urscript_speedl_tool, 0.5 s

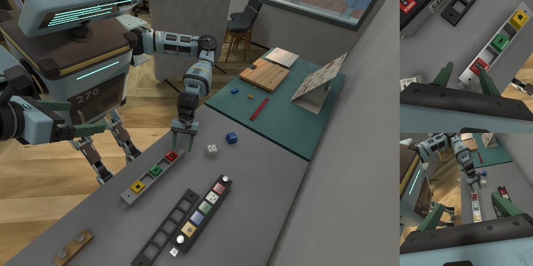R -235 338 333, 46 55 69, 84 -3 -54, 110. L -7 705 550, -7 88 -47, -99 0 14, 60. Base. Camera 805, 8 74 67, 99 -10 0

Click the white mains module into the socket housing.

speedl(in_tool([0.000, 0.000, 0.000, 0.00, 0.00, 0.00]), a=5) # right
rq_move(0) # right
speedl(in_tool([-0.026, -0.086, -0.026, 0.62, 0.00, -1.12]), a=5) # left
rq_move(117) # left
set_base([0.000, 0.000, 0.000])
